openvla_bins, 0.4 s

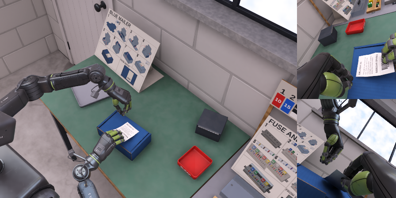R -136 158 1231, 57 -23 79, 30 -84 -46, 0, tips 15 43 123, 20 53 125, 4 52 125, -12 47 120, -27 51 109. L -120 62 1290, -2 74 67, -98 -13 12, 0, tips 15 -42 123, 22 -51 126, 4 -50 125, -13 -51 122, -28 -53 109. Base. Camera 2012, 0 -64 -77

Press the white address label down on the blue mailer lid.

129 128 129 128 128 128 0 128 128 128 128 128 128 128 128 128 128 128 128 128 128 128 129 128 128 128 128 128 0 128 128 128 128 128 128 128 128 128 128 128 128 128 128 128 128 128 128
